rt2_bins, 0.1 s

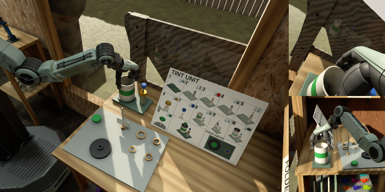R 643 378 128, 2 2 -100, 34 94 2, 81, tips 20 1 149, 31 101 150, 8 101 150, -14 51 67. Camera 1011 -292 770, -26 67 -70, 91 41 5

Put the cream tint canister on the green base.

0 128 128 128 128 128 128 72 128 128 128 128 128 128 128 129 128 128 128 128
